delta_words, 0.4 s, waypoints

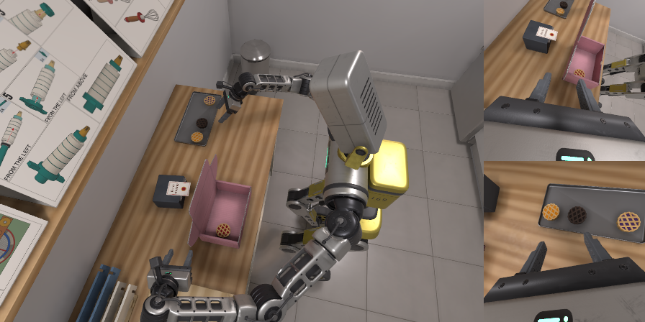R -139 1002 814, -60 79 -12, -18 1 98, 72. L -225 885 174, 6 64 76, 100 0 -7, 50. Base. Camera 1917, -4 87 49, 100 4 0

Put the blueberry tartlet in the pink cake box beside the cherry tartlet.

R left 59 down 12 away 149 tipaway 1 cw 21 L right 0 B500500500
